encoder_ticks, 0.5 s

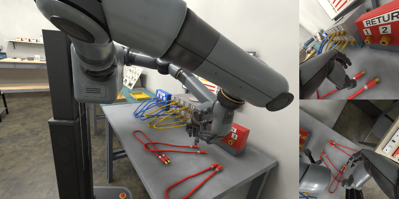R joints 107 100 -123 102 -50 73 -103, 447 -271 1064, -27 83 -50, 15 -47 -87, 48, tips 17 14 124, 26 78 125, 6 79 125, -13 40 67. L joints 96 -2 -112 45 -83 96 -30, 520 -64 881, 5 5 -100, -5 -100 -5, 47, tips 17 -15 124, 26 -79 125, 6 -79 124, -13 -40 67. Torso joints 686. Base. Camera 226 -708 1279, 7 95 -30, 100 -5 8
3268,3191,649,3208,1483,2884,875,48,17,14,124,26,78,125,6,79,125,-13,40,67,3144,2021,776,2556,1106,3137,1707,47,17,-15,124,26,-79,125,6,-79,124,-13,-40,67,686,0,0,2048

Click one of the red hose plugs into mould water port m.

3267,3192,649,3207,1482,2884,874,47,17,15,124,27,79,125,6,79,125,-13,40,67,3107,2007,788,2525,1066,3132,1698,37,17,-20,124,26,-74,125,6,-74,124,-13,-40,67,686,0,0,2048
